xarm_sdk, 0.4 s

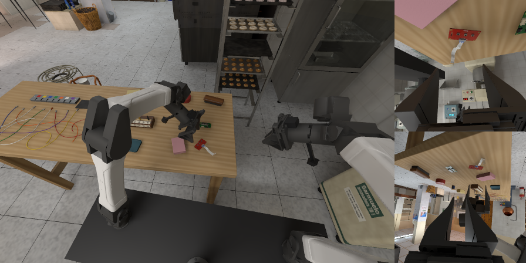R 370 -187 190, 40 70 -59, -88 48 -3, 20. L 423 92 90, -12 -68 -73, 98 -19 1, 75. Camera 27 12 648, 59 10 -80, 16 -99 0
right.set_servo_cartesian([369.8, -186.8, 190.0, -177.1, 53.6, -116.3])
right.set_gripper_position(226)
left.set_servo_cartesian([422.6, 92.1, 90.2, 179.5, 43.5, 78.9])
left.set_gripper_position(850)

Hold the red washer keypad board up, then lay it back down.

right.set_servo_cartesian([369.8, -186.8, 189.9, -177.1, 53.7, -116.3])
right.set_gripper_position(220)
left.set_servo_cartesian([409.1, 127.3, 133.5, 179.2, 44.3, 93.9])
left.set_gripper_position(849)
